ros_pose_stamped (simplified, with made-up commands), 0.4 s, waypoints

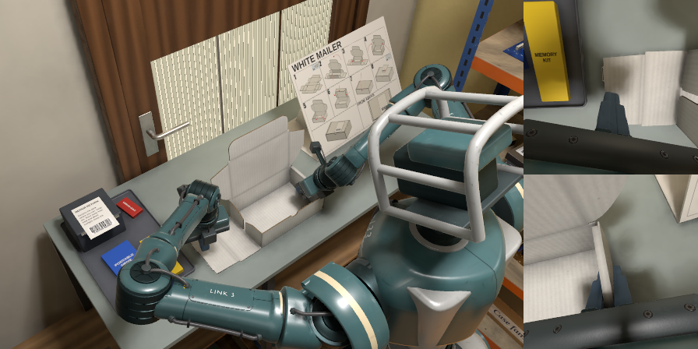R 473 -114 20, 60 -1 -80, -1 -100 0, 9. L 463 220 46, 13 -2 -99, -26 -97 -2, 0. Base. Camera -204 578 1059, 54 -44 -72, -62 -78 1
right_pose: {position: {x: 0.4731, y: -0.1142, z: 0.0199}, orientation: {x: 0.949, y: -0.004, z: 0.314, w: 0.004}}
right_gripper: {position: 0.0092}
left_pose: {position: {x: 0.4628, y: 0.2204, z: 0.0456}, orientation: {x: 0.989, y: -0.130, z: 0.066, w: 0.000}}
left_gripper: {position: 0.0000}
base: {forward: 0.0000, left: 0.0000, turn_left: 0.000}

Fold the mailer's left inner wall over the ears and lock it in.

right_pose: {position: {x: 0.4748, y: -0.1153, z: 0.0099}, orientation: {x: 0.949, y: -0.006, z: 0.315, w: 0.003}}
right_gripper: {position: 0.0076}
left_pose: {position: {x: 0.4698, y: 0.2455, z: 0.0296}, orientation: {x: 0.997, y: -0.008, z: 0.075, w: 0.005}}
base: {forward: -0.0006, left: 0.0002, turn_left: 0.000}
